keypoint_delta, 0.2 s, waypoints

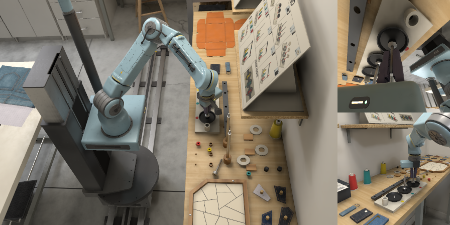R 62 1095 906, 0 100 0, -77 0 -64, 7. Base. Camera 1169, -8 77 64, 100 10 0

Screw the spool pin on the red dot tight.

R498501499494500498504500507 B500500500
